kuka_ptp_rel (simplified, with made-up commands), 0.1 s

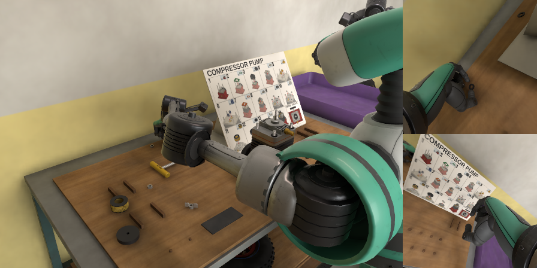R joints 127 89 -75 122 90 -95 37, 416 -343 284, 0 1 -100, 100 -9 0, 12, tips 17 28 107, 18 66 108, 6 43 74, -10 41 66, -21 38 59. L joints 103 11 -108 48 88 -43 23, 735 47 9, 2 1 -100, -94 34 -2, 12, tips 17 -28 106, 18 -66 108, 6 -44 74, -10 -40 66, -22 -39 59. Torso joints 196. Base. Camera -122 620 578, 68 -57 -46, -64 -77 1

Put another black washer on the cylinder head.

R: GRIP(12.1)
L: PTP_REL {A1 -0.15, A2 0.04, A3 -0.01, A4 0.01, A5 -0.10, A6 0.13, A7 0.03}
L: GRIP(12.0)
